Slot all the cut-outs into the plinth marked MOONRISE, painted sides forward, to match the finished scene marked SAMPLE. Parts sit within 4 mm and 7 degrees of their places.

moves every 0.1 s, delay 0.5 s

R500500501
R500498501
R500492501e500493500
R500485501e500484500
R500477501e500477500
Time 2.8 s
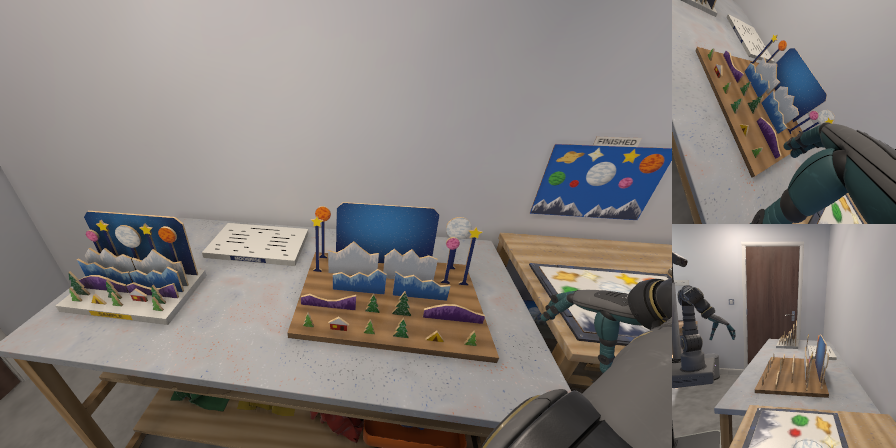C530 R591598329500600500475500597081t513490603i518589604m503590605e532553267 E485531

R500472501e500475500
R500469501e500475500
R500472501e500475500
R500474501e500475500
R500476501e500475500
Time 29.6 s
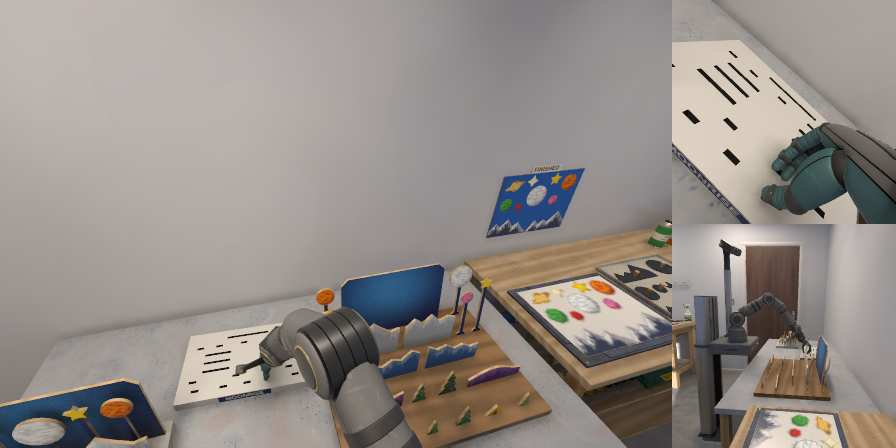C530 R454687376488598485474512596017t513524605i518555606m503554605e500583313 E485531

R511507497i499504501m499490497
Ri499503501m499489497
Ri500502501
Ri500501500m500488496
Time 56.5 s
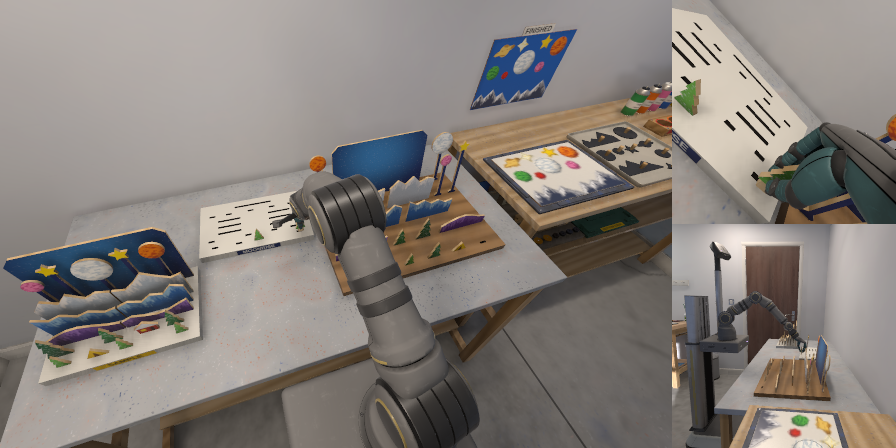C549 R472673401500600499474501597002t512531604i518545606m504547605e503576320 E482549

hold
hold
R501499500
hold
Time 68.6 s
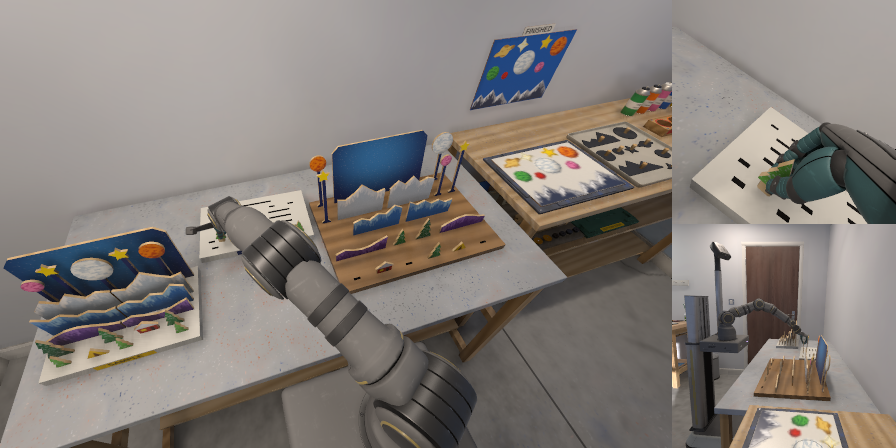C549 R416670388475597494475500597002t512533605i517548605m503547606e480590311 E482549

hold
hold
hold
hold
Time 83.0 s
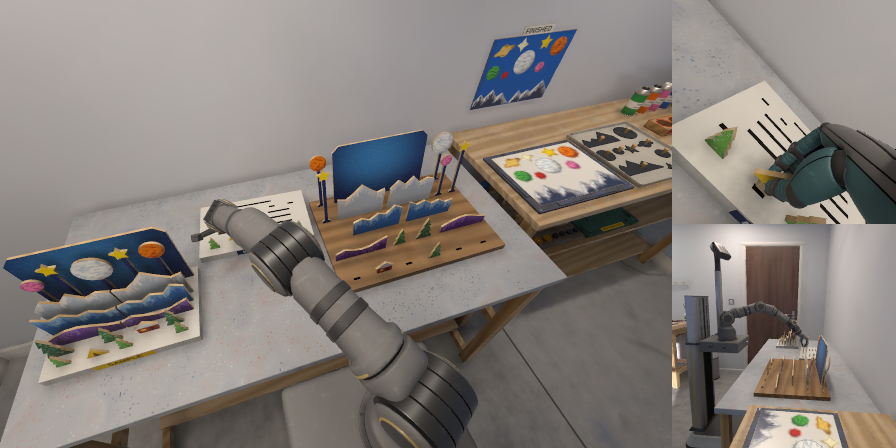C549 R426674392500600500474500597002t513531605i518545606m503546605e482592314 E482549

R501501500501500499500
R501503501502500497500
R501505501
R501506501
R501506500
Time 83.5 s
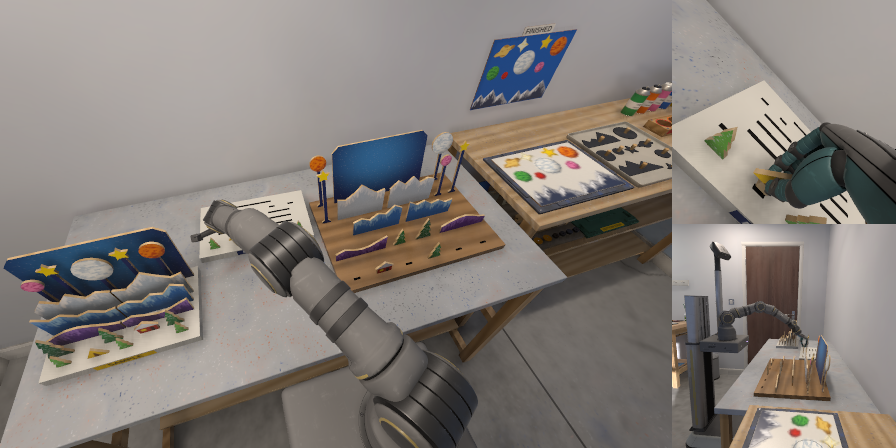C549 R426674392500600500475500597002t513531605i518545606m503546605e482592314 E482549

R501506500
R501506500
R501506500
R501506500t502508498i499494498m500496499
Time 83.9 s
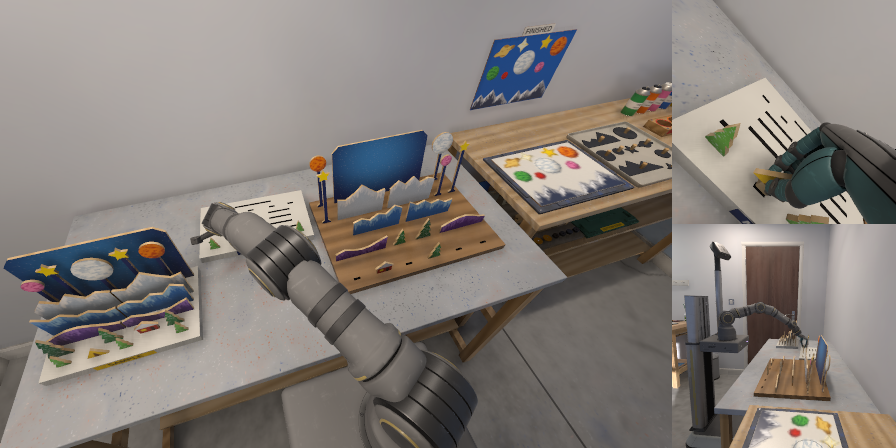C549 R426676392502600502475499597002t513531604i518545606m503546605e481594314 E482549

R501504500
hold
hold
hold
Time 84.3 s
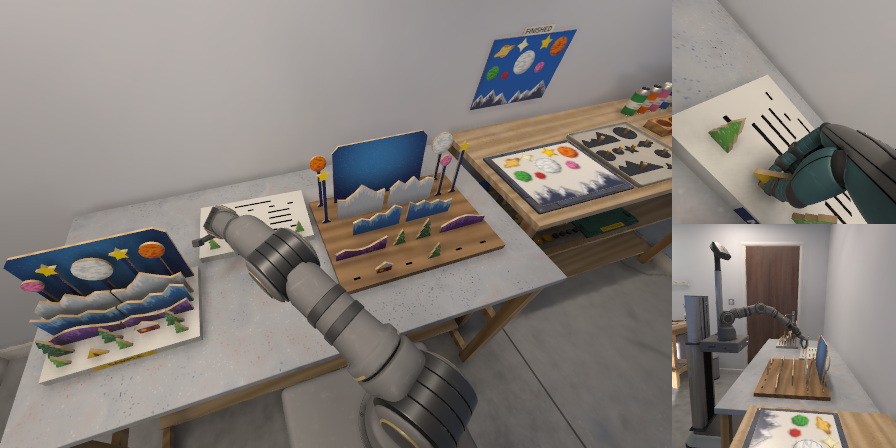C549 R426678392502600502475499597002t513531605i518545606m503546605e480595314 E482549

hold
hold
R502500500
hold
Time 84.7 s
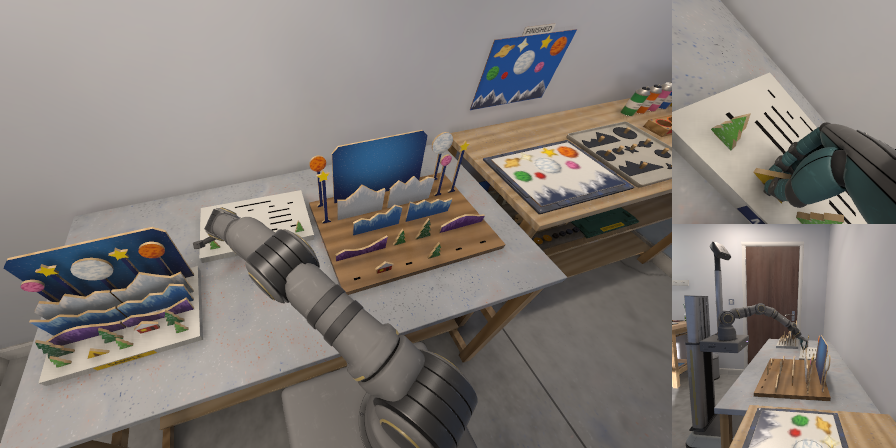C549 R426680392502600502475499597002t513531605i518545606m503545606e480596314 E482549

hold
hold
Rt500504499i500497499m500499499
Rt500499500i500501500m500501500
hold
Rt500498500i500502500m500502500
Rt500498500i500502500m500502500
Rt500497500i500503500m500503500
Rt500495500i500507500m500507500
Rt500497500
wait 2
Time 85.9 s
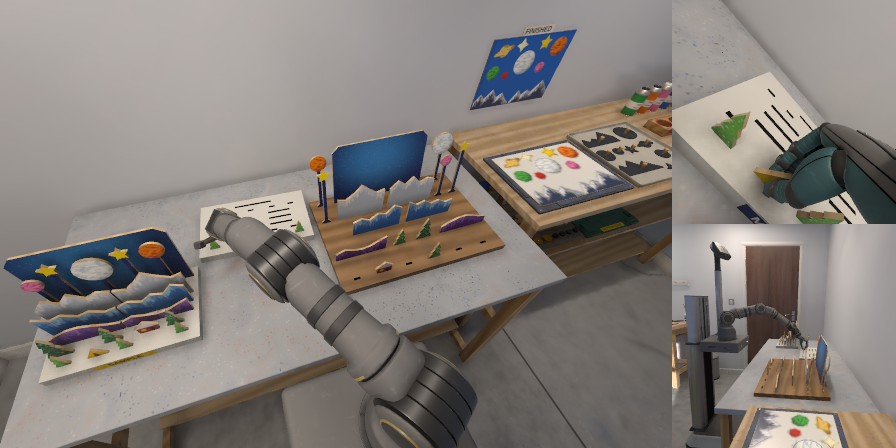C549 R426680392502600502475499597006t513529605i518547606m503547606e480596314 E482549

hold
hold
R501492500
R501482500
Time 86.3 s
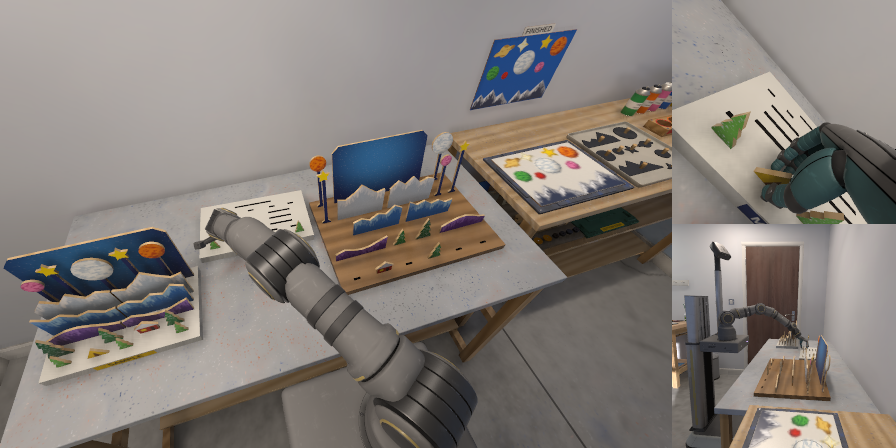C549 R426680392502600502475499597016t513525605i518554606m503553606e480596314 E482549

R503475501
R508476502
R520478505
R536477509
R550476511499499500500
R558477511
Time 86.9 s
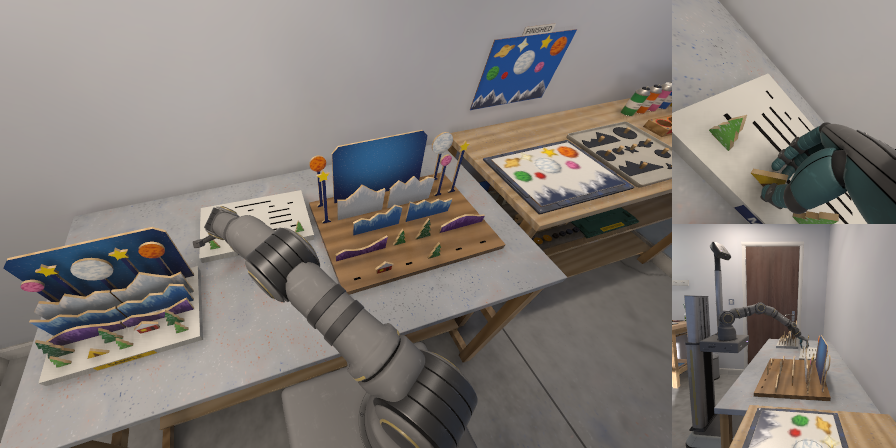C549 R426677392502600502475499597017t513525605i518555606m503554606e480594314 E482549

R562481510499499501500
R563486508500499501500
R564490505
R565494502500499500500
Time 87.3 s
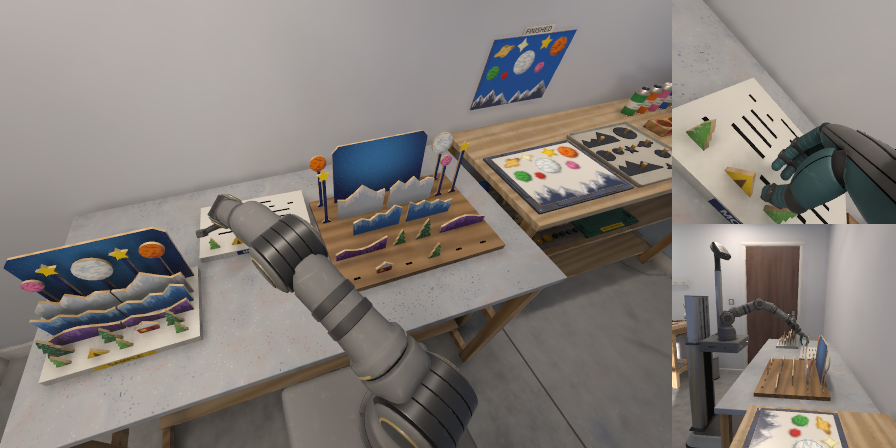C549 R433669394502600502475499597017t513525605i518555606m503554606e484585313 E482549

R566498501499498500500
R566501500499498501500
R565502499499498501500
R565502498499498501500
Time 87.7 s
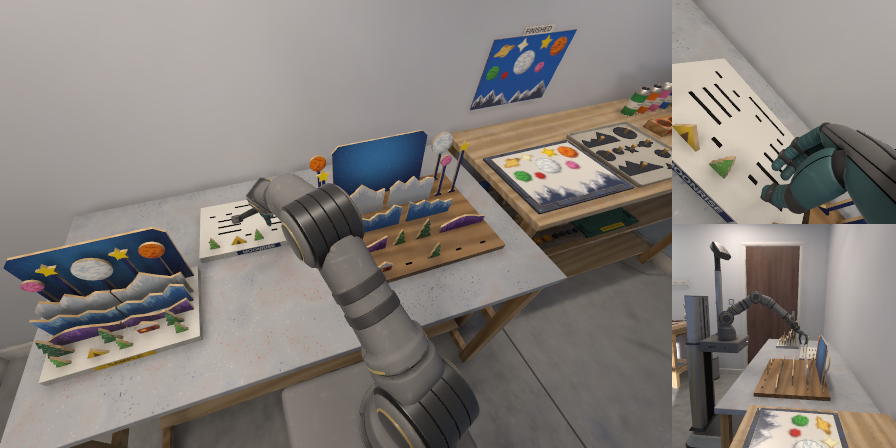C549 R455661397501600501474499596017t513525605i518555606m503554606e497573314 E482549

R565501497
R566500496
R566500495
R566500495
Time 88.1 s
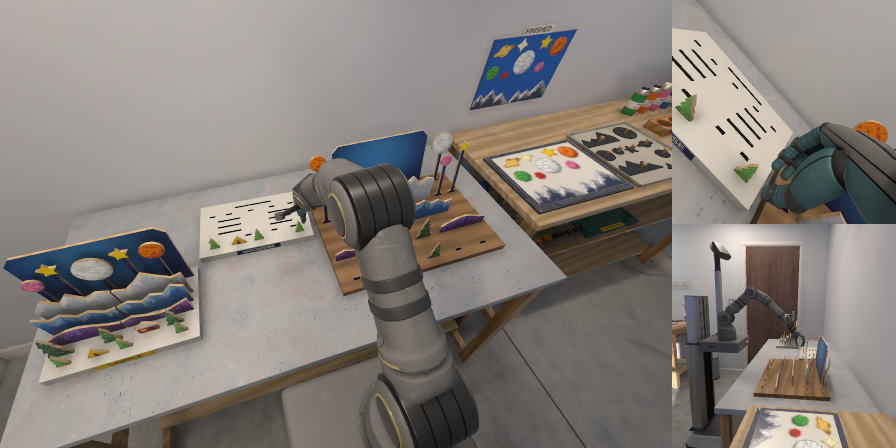C549 R479660397501600501472499596017t513525605i518555606m503554606e512565315 E482549

R566501494
R566501494
R564501494
R561502495
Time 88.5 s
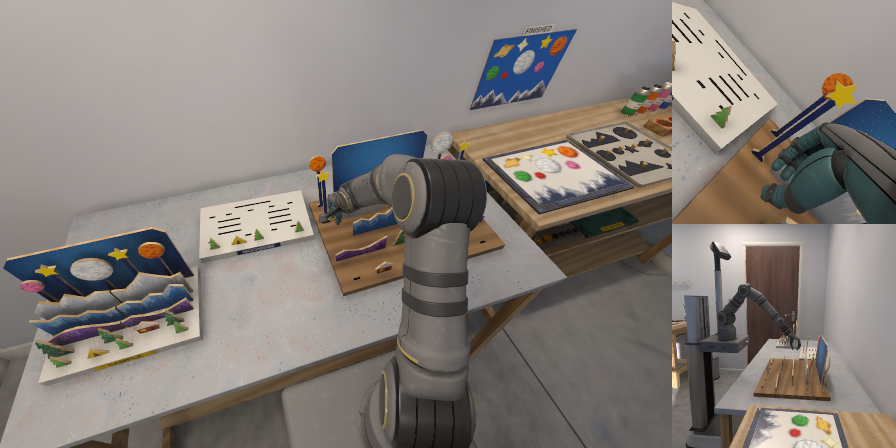C549 R503661396500600501470499595017t513525605i518555606m503554606e531563315 E482549

R549504496500500500500e541518484
R533507497e528516490
R517507498e514510495
Re504504499
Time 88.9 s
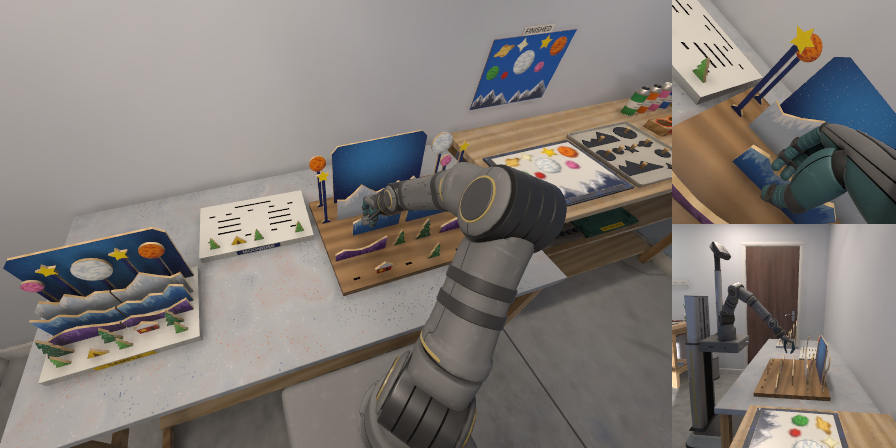C549 R527661394500600501470499595017t513525605i518555606m503554606e551565310 E482549

hold
hold
hold
hold
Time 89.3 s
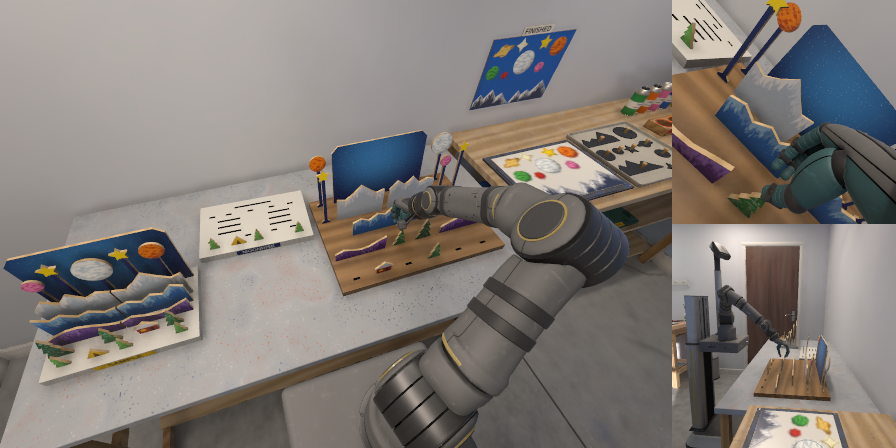C549 R546663392500600501470499595017t513525605i518555606m503554606e566571304 E482549

R499500501
hold
hold
R499500500
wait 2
R500501500
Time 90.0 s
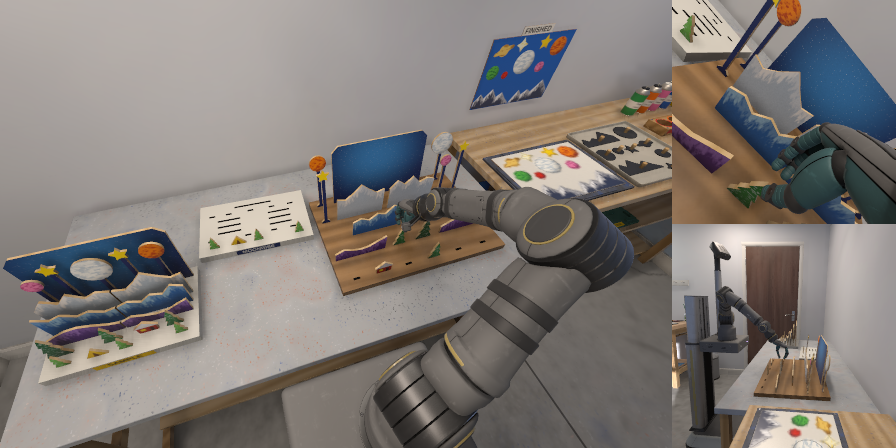C549 R547663392500600501470499595017t513525605i518555606m503554606e567571304 E482549

R500507500
R499515500
R499524500
R499528500
R500527500
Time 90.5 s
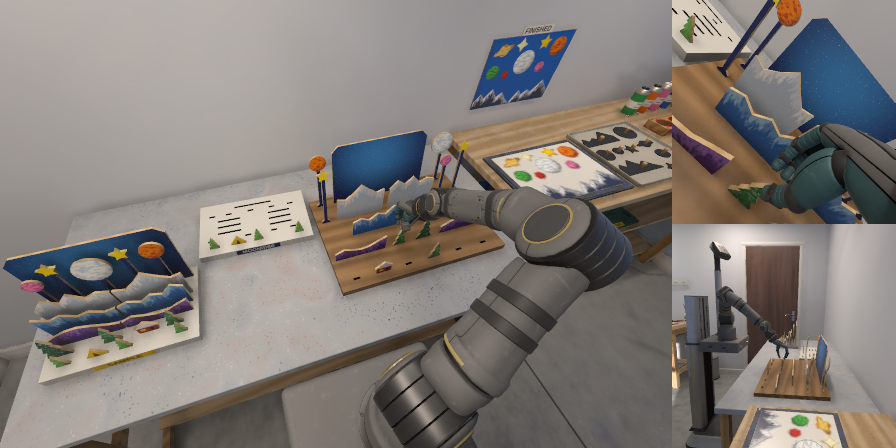C549 R547664392500600501470499595017t513525605i518555606m503554606e567571304 E482549

R500522500
R500513500
hold
hold
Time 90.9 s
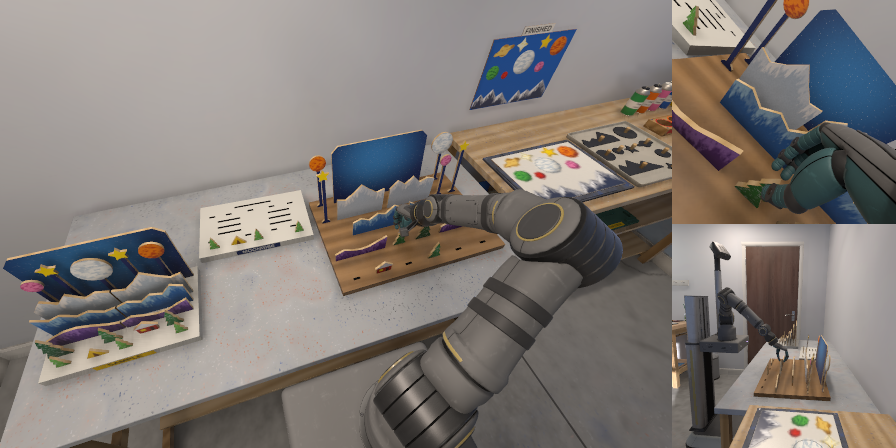C549 R547670392500600501470499595017t513525605i518555606m503554606e567573307 E482549

Rt499505500i499495500m500496500
Rt499507500i499493500m500494500
Rt500507499i500492499m500494499
Rt500507499i500492499m500494499
